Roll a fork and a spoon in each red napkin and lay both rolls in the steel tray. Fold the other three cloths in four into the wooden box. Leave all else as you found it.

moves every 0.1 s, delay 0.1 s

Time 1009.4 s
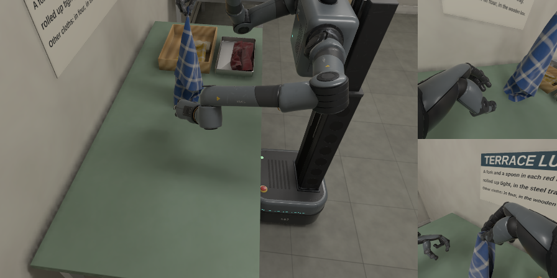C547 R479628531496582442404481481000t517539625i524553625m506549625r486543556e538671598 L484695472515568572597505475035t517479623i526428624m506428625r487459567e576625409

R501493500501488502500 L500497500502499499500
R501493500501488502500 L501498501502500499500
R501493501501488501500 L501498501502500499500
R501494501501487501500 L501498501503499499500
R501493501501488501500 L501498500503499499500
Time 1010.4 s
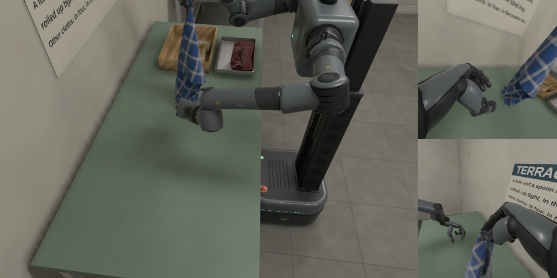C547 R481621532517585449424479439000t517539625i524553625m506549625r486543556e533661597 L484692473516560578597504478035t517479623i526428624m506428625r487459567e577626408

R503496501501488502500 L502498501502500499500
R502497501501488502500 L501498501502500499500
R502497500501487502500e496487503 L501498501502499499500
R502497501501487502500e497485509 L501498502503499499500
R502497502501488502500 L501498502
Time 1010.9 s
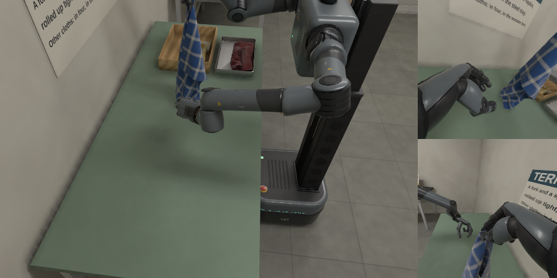C547 R482620533525586456441478422000t517539625i524553625m506549625r486543556e531654598 L485691473515557581598503479035t517479623i526428624m506428625r487459567e578628408

R502497501501488502500e497486504 L501497502502500500500
R502497500501488502500e497484506 L501497501503500499500
R502497501501489501500 L502499501503499499500
R502497501501488501500e498485501 L501498501502499499500
R503497500501488502500e498482505 L501498502502500499500
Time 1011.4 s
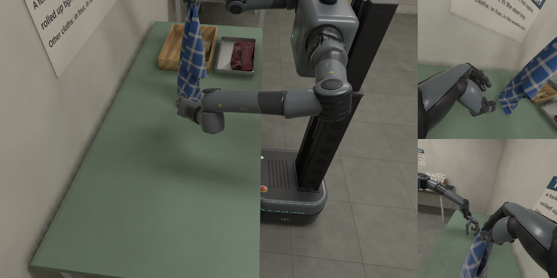C547 R483618533531588464458478412000t517539625i524553625m506549625r486543556e530648600 L486690474515553583598503480035t517479623i526428624m506428625r487459567e579630407

R503497501501488502500e499481507 L500497502503500500500
R502498502501488502500e499481505 L501498502503499499500
R502498501501488502500e498480501 L502498501502499499500
R503498500501488502500e499483499 L501498501502500499500
R503498500500488503500 L501498502503500499500
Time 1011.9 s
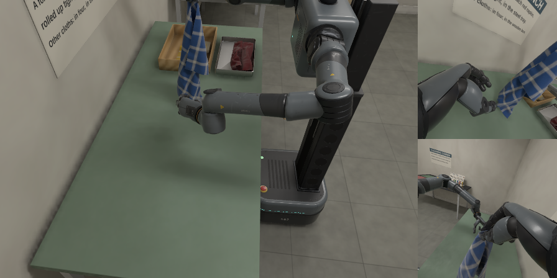C547 R485617534535590474483479404000t517539625i524553625m506549625r486543556e529636601 L486688475515549586598502481035t517479623i526428624m506428625r487459567e580632407

R502499500500488503500e499486496 L501498503503500499500e502504500
R503499500500488503500e501485499 L502499503502500499500e502506499
R503500501500488503500e501484499 L502499503502499499500
R503500500499488503500e500484497 L502498503503499499500
R503499500499488503500e500483496 L501498502503500500500
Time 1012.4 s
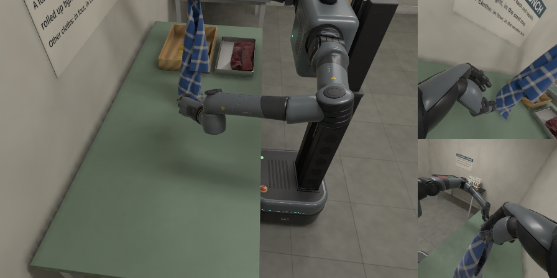C547 R486617534535592482507478403000t517539625i524553625m506549625r486543556e529628600 L487688477515545588598501482035t517479623i526428624m506428625r487459567e582635406

R503499500500488503500e501484494 L501499502502500500500
R503500500500488503500e501483494 L501499503502500499500
R503500500500488503500 L502498503503500499500e502507499
R503499501500489503500 L502498503503500499500e503510498
R504499500500489502500e501488490 L501499502502499499500e504509499
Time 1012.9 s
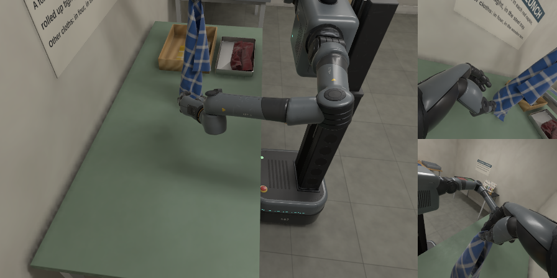C547 R487617535534593488527478406000t517539625i524553625m506549625r486543556e529622597 L487687478516540590598501482035t517479623i526428624m506428625r487459567e582637406

R503499500500490502500e503486493 L501499502e503507499
R502499500500493502500 L501499501501500500500
L501499501501500500500
hold
hold
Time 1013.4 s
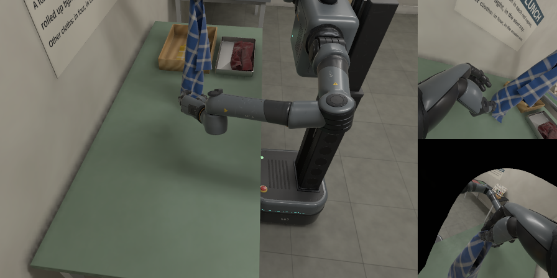C547 R489617535532595493542479411000t517539625i524553625m506549625r486543556e530617593 L488686479516538591599500483035t517479623i526428624m506428625r487459567e584640406

hold
hold
hold
hold
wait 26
L500500504500501500500
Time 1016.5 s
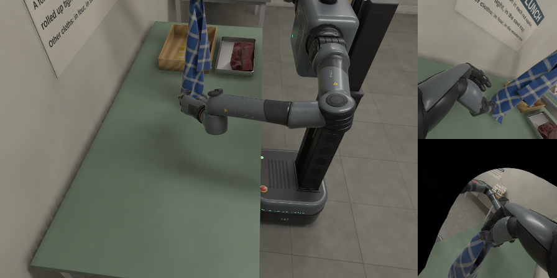C547 R489617535532594493541479411000t517539625i524553625m506549625r486543556e530617593 L488686479515538591599500483035t517479623i526428624m506428625r487459567e584640406

L499499509500503500500e498509500
L499499515500504500500e494514502
L499499519499505500500e494516502
L499499520499505500500e493518503
L499499520499505501500e491516504
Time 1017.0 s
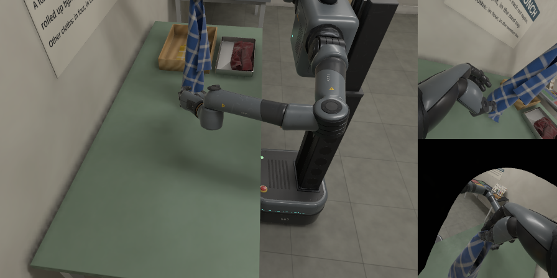C547 R488617535532594493541479411000t517539625i524553625m506549625r486543556e530617593 L487686486522538590597500476035t517479623i526428624m506428625r487459567e582645407

L499499520499506501500e490517505
L499499521499506500500e488512505
L499500521500505500500
L499499520500505501500
L499499520499505500500
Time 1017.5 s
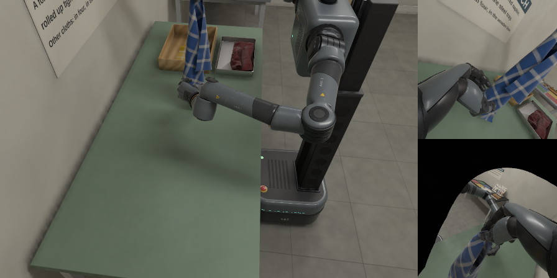C547 R488617535532594493541479411000t517539625i524553625m506549625r486543556e530617593 L487686498532539586594501465035t517479623i526428624m506428625r487459567e574654410

L499499520499505500500
L499499520499505501500
L499499519499505500500
L499499516500504500500
L499499511500503500500
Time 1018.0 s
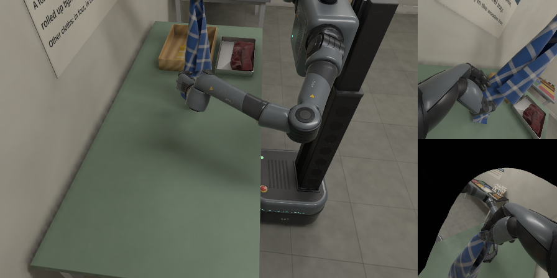C547 R489617535532594493541479411000t517539625i524553625m506549625r486543556e530617593 L487685507539541582590500457035t517479623i526428624m506428625r487459567e568657413

L500499506
hold
L501500500
hold
hold
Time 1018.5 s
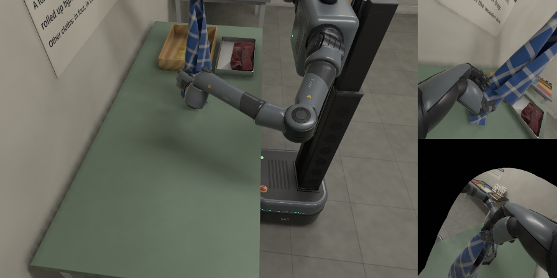C547 R489617535532594493541479411000t517539625i524553625m506549625r486543556e530617593 L487685510541541582589500455035t517479623i526428624m506428625r487459567e565658414

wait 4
L501500502
L502500505
L503500508
L503500510
L504499510
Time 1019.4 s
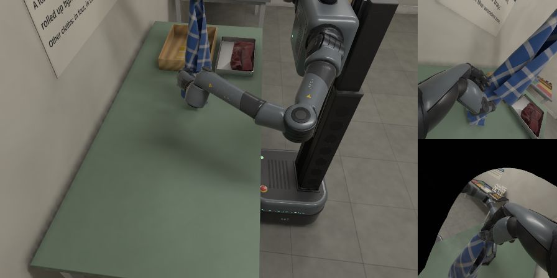C547 R488617535532594493541479411000t517539625i524553625m506549625r486543556e530617593 L487685511541541582589500455035t517479623i526428624m506428625r487459567e565658414

L504499510
L505500510e497496500
L506500510
L507500508
L507500508
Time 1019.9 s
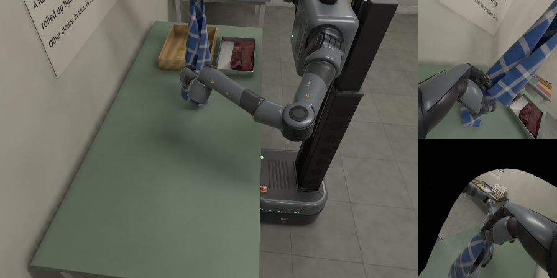C547 R488617535532594493541479411000t517539625i524553625m506549625r486543556e530617593 L490685517541541582589500455035t517479623i526428624m506428625r487459567e564657414

L506500507
L504499504
hold
L501500501
hold
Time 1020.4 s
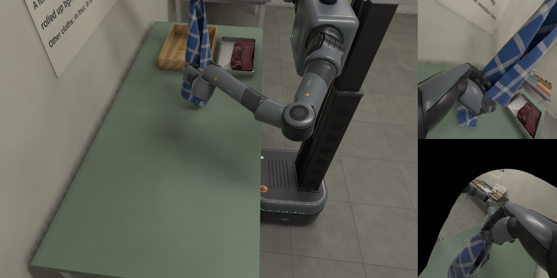C547 R489617535532594493541479411000t517539625i524553625m506549625r486543556e530617593 L492685520541541582589500455035t517479623i526428624m506428625r487459567e564656414

hold
hold
hold
Lt500498500i500501500m500502500
Lt500496500i500504500m500505500
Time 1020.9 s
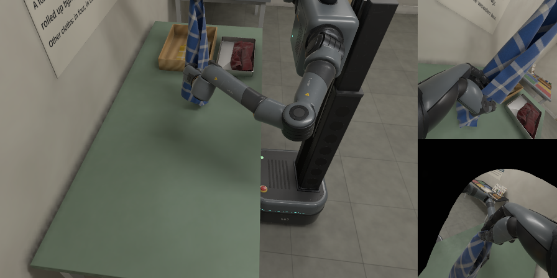C547 R489617535532594493541479411000t517539625i524553625m506549625r486543556e530617593 L492685520541541582589500455035t517479623i526428624m506428625r487459567e564656414

Lm500505500
Lt500497500i500504500m500505500
Lt500497500i500504500m500505500
Lm500505500
Lt500497500i500504500m500505500
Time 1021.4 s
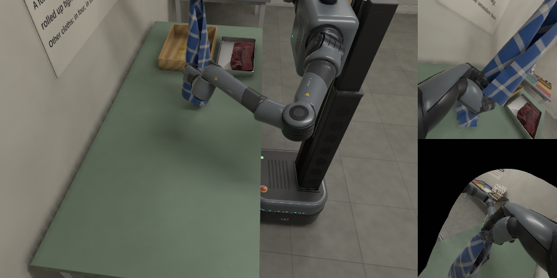C547 R489617535532594493541479411000t517539625i524553625m506549625r486543556e530617593 L492685520541541582589500455023t517474623i525434624m506436625r487459567e564656414

Lt500497500i500504500m500505500
Lt500497500i500504500m500505500
Lt500497500i500504500m500505500
Lt500497500i500504500m500505500
Lt500496500i500504500m500505500
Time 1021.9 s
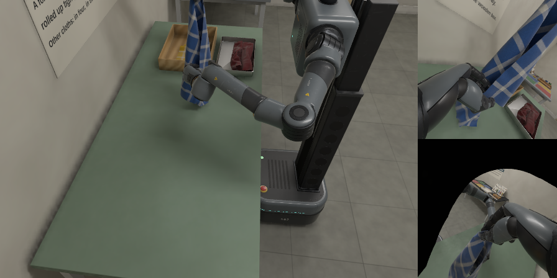C547 R489617535532594493541479411000t517539625i524553625m506549625r486543556e530617593 L492685520541541582589500455013t517470623i525439624m506443625r487459567e564656414

Lt500496500i500504500m500505499
Lt500496500i500504500m500503499
Lt500496500i500504500m500501500
Lt500496500i500504500m500504500
Lt500496500i500505500
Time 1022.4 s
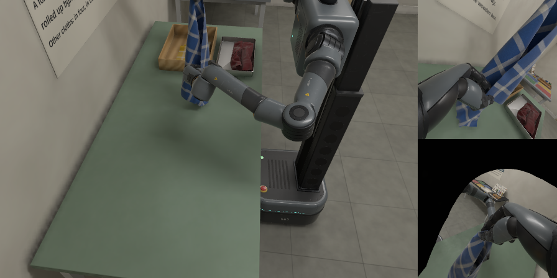C547 R489617535532594493541479411000t517539625i524553625m506549625r486543556e530617593 L492685520541541582589500455000t517464623i524446625m506449624r487459567e564656414

Lt500496500i500505500
Lt500494500i500505499
Lt500493500
Lt501491497i500505498m500504498r500500499
Lt502484494i499510496m500509496r500500497
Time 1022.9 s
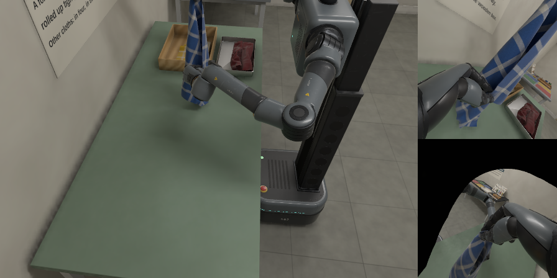C547 R489617535532594493541479411000t517539625i524553625m506549625r486543556e530617593 L492685520541541582589500455000t516463625i524448625m506450625r487459567e564656414

Lt503478491i499514495m500511494
Lr500500497
L500500501r500500497
Lr500500497
Lr500500497
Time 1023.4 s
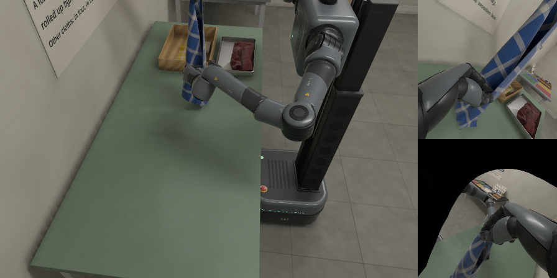C547 R489617535532594493541479411000t517539625i524553625m506549625r486543556e530617593 L492685520541541582589500455000t516463624i524449625m506453624r487459562e564656414

Lr500500497
L501501501
Lr500499498
L500500501r500499498
hold
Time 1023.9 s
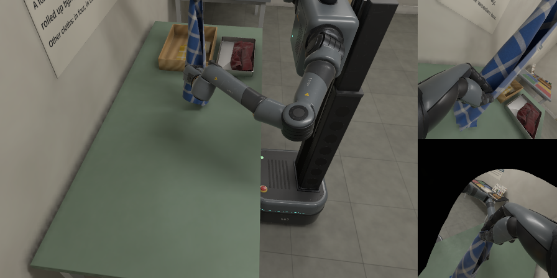C547 R489617535532594493541479411000t517539625i524553625m506549625r486543556e530617593 L492685520541541582589500455000t516463624i524449625m506453624r487459558e564656414

L500500501r500499499
hold
hold
L500500501
hold
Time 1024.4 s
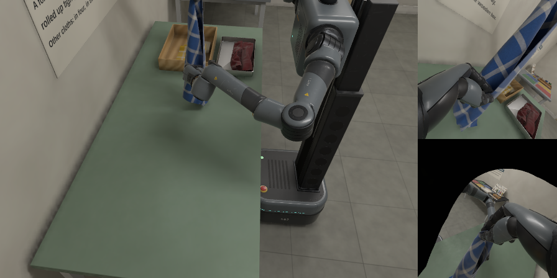C547 R489617535532594493541479411000t517539625i524553625m506549625r486543556e530617593 L492685521541541582589500455000t516463624i524449625m506453624r486458557e564657415

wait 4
R500500501
R500501501500503500500 L500499496499500501500
R499502502500507500500e500502515 L498496492498499502500
R500502503501511500500 L497493487497498503500
R500502504501514500500 L496491483496497503500
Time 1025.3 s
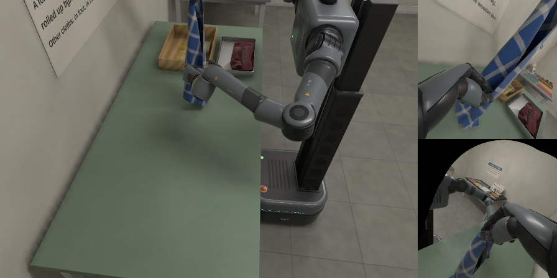C547 R488617535532594491535480408000t517539625i524553625m506549625r486543556e530618599 L491685518539543581590501456000t516463624i524449625m506453624r486458557e565654413

R500503505501515501500 L496490481496497503500
R499503505501516501500 L496491481496497503500
R499503504501516500500 L495491481496497503500
R499503504501515500500 L495490481496497503500
R498502504500515500500 L495489483496497503500
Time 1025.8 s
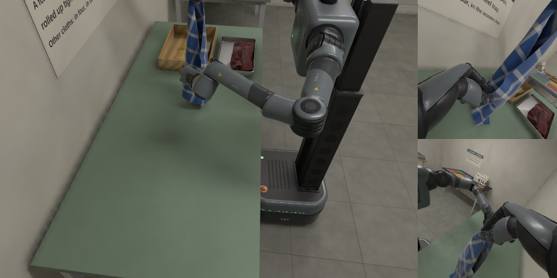C547 R488619537528595485507482402000t517539625i524553625m506549625r486543556e533623612 L488680508531551580592503462000t516463624i524449625m506453624r486458557e570646410

R497501503499516499500 L495487485496497504500
R497501503499516498500 L495487486495497504500
R497502503499516497500 L495487486495496503500
R496502502499516498500 L495486487495496503500
R497501502499515498500 L495486487495497504500
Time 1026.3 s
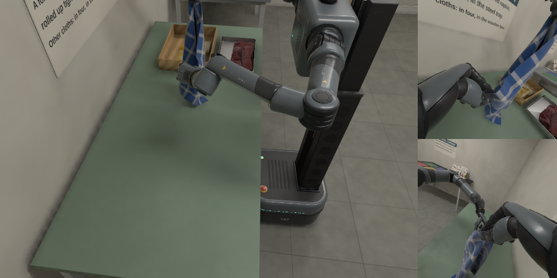C547 R486620539525594476478482404000t517539625i524553625m506549625r486543556e537626621 L485673499523560577594506468000t515463624i524450625m506453624r486458557e574636408

R497501503499515498500 L495486487495497504500e505479500
R497501503499516498500 L494486486495496504500
R497501503500516498500e509497514 L494486487495496504500
R496501502499515498500 L494486487495497504500
R495501502498515499500 L493484488494496504500
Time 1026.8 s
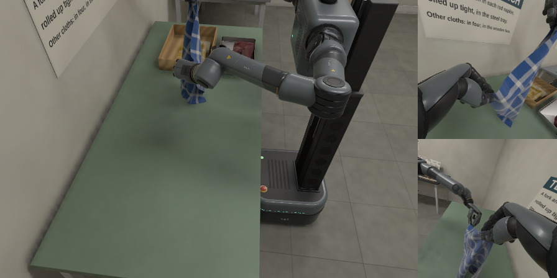C547 R484621540521593470453482414000t517540625i524553625m506549625r486543556e540626628 L482667493514568572596509473000t515463624i524450625m506453624r486458557e577627408

R494502503497515499500t502523491 L491483489493496504500
R493503504497515499500 L490482490493496504500
R492503505497516500500 L489481491493495505500
R491503504497516500500e511497512 L488481491492495505500
R491503504496515500500 L489481491492496505500
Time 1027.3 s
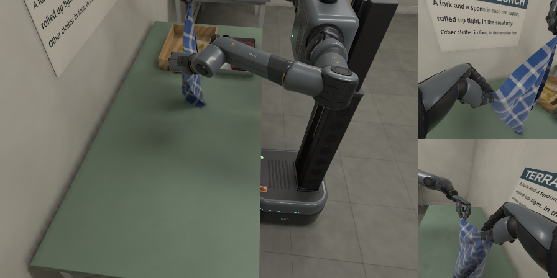C547 R479622541511591459428479434000t517540625i524553625m506549625r486543556e546626635 L476657486502578563597514479000t515463624i524449625m506453624r486458557e579620409

R491503504496515500500 L488481490493496505500
R492503503496515500500 L488481490493496505500
R491504503497515500500 L487482492492495505500
R489504503497515500500 L486482493492495505500
R487504503497514501500 L485482494493496505500
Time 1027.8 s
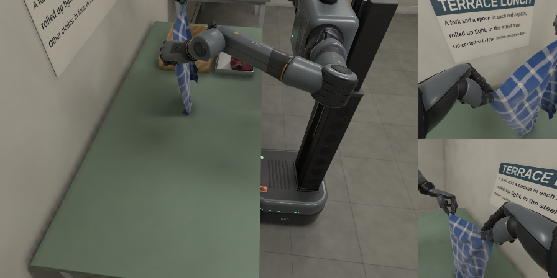C547 R475624542500588452414476456000t517540625i524553625m506548625r486543556e549626639 L470648481491585552597520484000t516463624i524450625m506453624r486458557e577620409

R485506503497513503500 L484483496494496505500
R483506503498512503500 L482484497493496505500
R483506503498512503500 L481484498493496505500
R482506503497512503500 L481484498493495505500
R483507502497512503500 L482484497493495505500
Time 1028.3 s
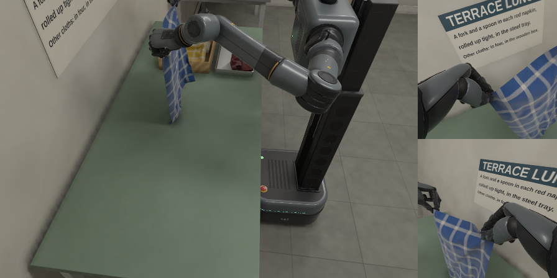C547 R466626544485585450407471479000t517540625i524553625m506548625r486543556e549627639 L460639478480590539596526488000t516463624i524450625m506453624r486458557e568626411

R483506502498512503500 L482483497493496505500
R483506502498512503500 L482484498493496505500
R481505503498511503500e493502492 L481487499494496505500
R479504503499508503500 L479491500496497505500
R478500502500505503500 L477494501498499504500
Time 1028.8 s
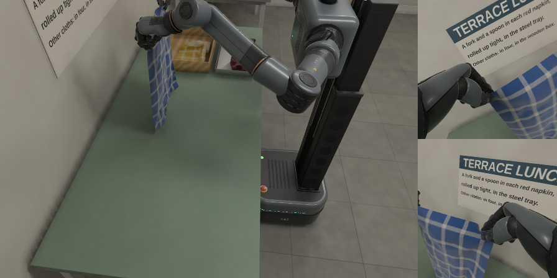C547 R454630545469582451406465503000t517540625i524553625m506548625r486543556e545631635 L448630476469592525594534492000t516463624i524449625m506453624r486458557e555630416

R477500502501503503500 L476497501499499504500
R476499502501502503500 L476498502499499504500
R475499502501501503500 L476498502499500504500
R475498502501501504500 L476498503499500504500
R476499503501502504500 L476499503500499504500
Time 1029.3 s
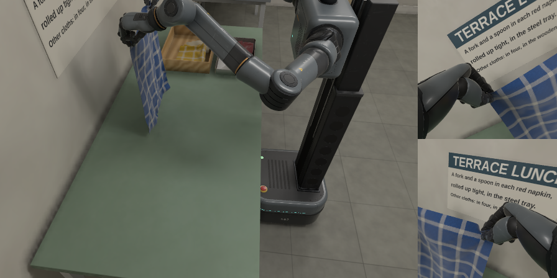C547 R441630547462580454408461506000t517540625i524553625m506548625r486543556e540632629 L434629477463590522591540492000t515463624i524449625m506453624r486458557e546633423

R476499502501501504500e495502493 L476499502500499504500e486501513
R477499502501501503500 L477499502500499504500e487501512
R481498502501502503500 L481498502e489501511
R487498501 L486499501499500502500
R494501501 L493499500499500502500
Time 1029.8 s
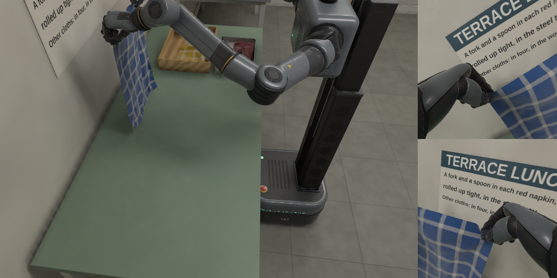C547 R428629548457579457411455507000t517540625i524553625m506548625r486543556e537631623 L422629478458588521589544493000t515463624i524449625m506453624r486458557e539634430

R499499500500500501500
hold
R501499500
hold
hold
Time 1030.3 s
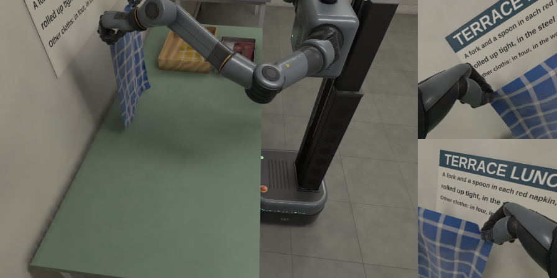C547 R428629548456579457411454507000t517540625i524553625m506548625r486543556e537631622 L421628478457588521589546492000t515463624i524449625m506453624r486458557e539634430

hold
hold
hold
hold
hold
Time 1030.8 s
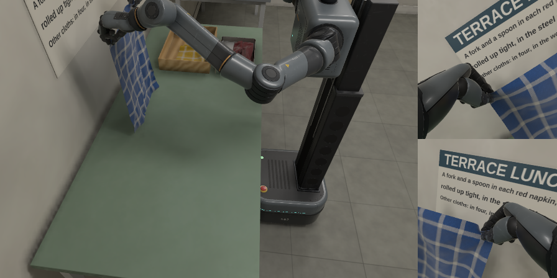C547 R428629548456579457411454507000t517540625i524553625m506548625r486543556e537631622 L421628478457588521589546492000t515463624i524449625m506453624r486458557e539634430

hold
hold
hold
hold
hold
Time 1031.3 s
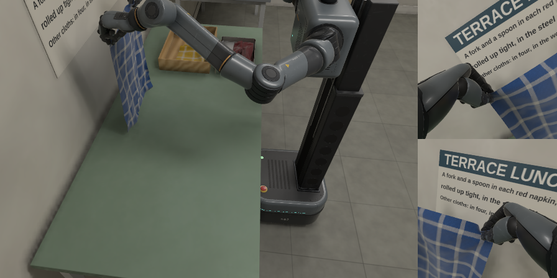C547 R427629548456579457411454507000t517540625i524553625m506548625r486543556e537631622 L421628478457588521589546492000t515463624i524449625m506453624r486458557e539634430

hold
hold
hold
hold
hold
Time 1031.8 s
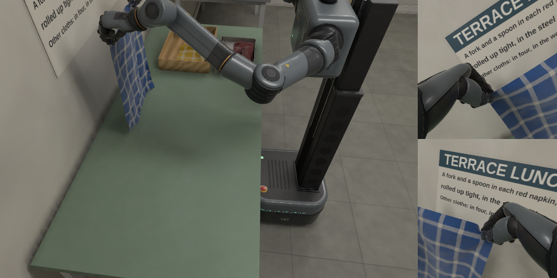C547 R427629548456579457411454507000t517540625i524553625m506548625r486543556e537631622 L421628478457588521589546492000t515463624i524449625m506453624r486458557e539634430

hold
hold
hold
hold
hold
